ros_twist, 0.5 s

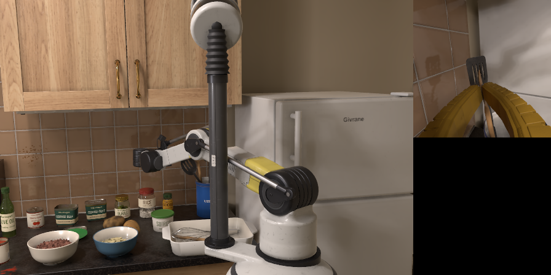R 509 660 281, 93 -37 -5, -36 -92 15, 0. Camera -989 -427 625, 82 55 -15, 56 -83 -2

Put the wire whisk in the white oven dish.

twist: {linear: {x: -0.001, y: 0.002, z: -0.008}, angular: {x: -0.02, y: 0.00, z: 0.00}}
gripper: {position: 0.000}
